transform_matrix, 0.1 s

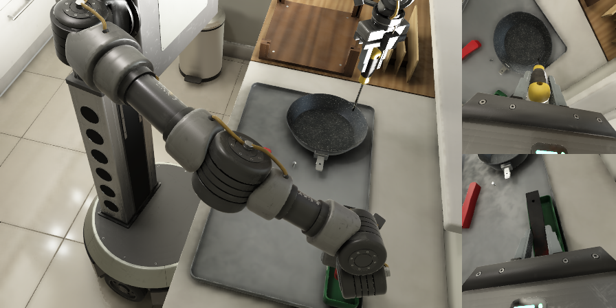R 644 -221 77, -14 69 -71, 98 19 0, 27. L 544 182 240, 0 2 -100, 69 72 1, 33. Base. Camera 588 -800 941, -24 61 -76, 90 43 6
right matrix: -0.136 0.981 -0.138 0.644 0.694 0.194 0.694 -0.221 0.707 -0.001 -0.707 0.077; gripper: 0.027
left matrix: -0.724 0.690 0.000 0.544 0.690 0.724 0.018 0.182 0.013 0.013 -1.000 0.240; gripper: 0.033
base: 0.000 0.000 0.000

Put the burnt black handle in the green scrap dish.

right matrix: -0.137 0.981 -0.135 0.656 0.696 0.192 0.691 -0.231 0.704 0.000 -0.710 0.077; gripper: 0.000
left matrix: -0.724 0.690 -0.001 0.544 0.690 0.724 0.018 0.182 0.013 0.012 -1.000 0.240; gripper: 0.023
